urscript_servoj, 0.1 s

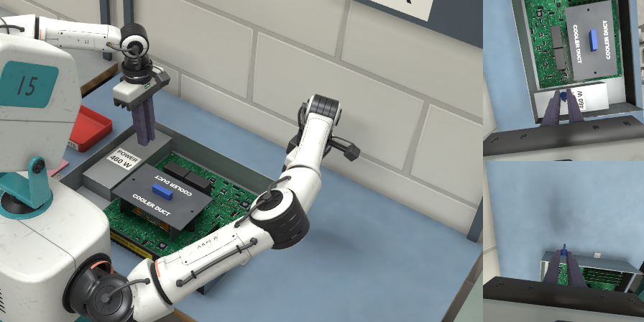R joints 123 35 -124 63 -54 88 -71, 564 -285 99, -1 12 -99, -100 -3 0, 16. L joints 130 19 -126 78 -44 76 -46, 514 101 99, 0 -12 -99, -100 -2 0, 16. Torso joints 216. Base. Camera -529 -819 1265, 64 40 -66, 58 -81 7
servoj([2.1449, 0.6035, -2.1697, 1.0983, -0.9355, 1.5444, -1.2421]) # right
rq_move(223) # right
servoj([2.2604, 0.3320, -2.1966, 1.3663, -0.7722, 1.3325, -0.7979]) # left
rq_move(223) # left
set_torso([0.216])
set_base([0.000, 0.000, 0.0000])

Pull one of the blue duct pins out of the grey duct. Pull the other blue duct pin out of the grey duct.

servoj([2.1070, 0.5282, -2.1920, 1.0265, -1.0479, 1.5625, -1.2484]) # right
rq_move(254) # right
servoj([2.2215, 0.2314, -2.1928, 1.2647, -0.8524, 1.4330, -0.7762]) # left
rq_move(255) # left
